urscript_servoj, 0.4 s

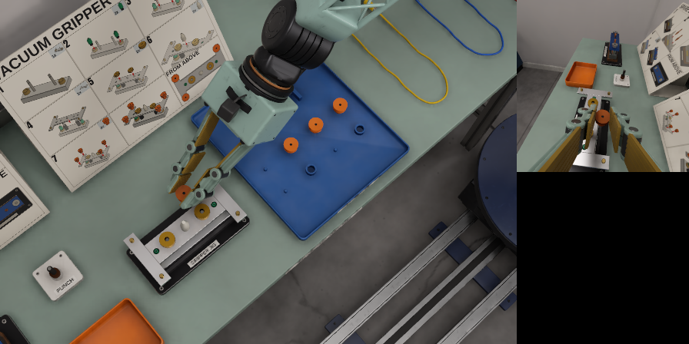R joints 34 45 100 103 25 51, 936 -449 153, 73 0 -69, 0 -100 -1, 26. Torso joints 145. Base. Camera 1113 -64 1301, -24 -27 -93, -75 66 0
servoj([0.5983, 0.7824, 1.7418, 1.7933, 0.4359, 0.8961])
rq_move(218)
set_torso([0.145])
set_base([0.000, 0.000, 0.0000])

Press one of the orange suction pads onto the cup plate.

servoj([0.5475, 0.8795, 1.5244, 1.6266, 0.3894, 1.1307])
rq_move(255)
set_base([0.000, 0.000, -0.0004])
